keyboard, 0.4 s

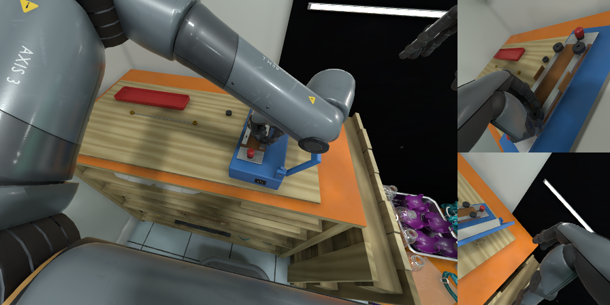R 389 162 330, 0 100 0, -7 0 100, 96, tips 17 -13 122, 29 106 123, 6 107 125, -18 107 121. L 104 371 336, 0 100 0, 71 0 -70, 18, tips 16 -29 123, 25 -64 125, 6 -61 124, -14 -42 56. Base. Camera 482, 0 80 60, 100 0 0

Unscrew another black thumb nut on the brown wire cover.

L> e29 z7 thumb 0 4 0 index 0 -5 0 middle 0 -4 0
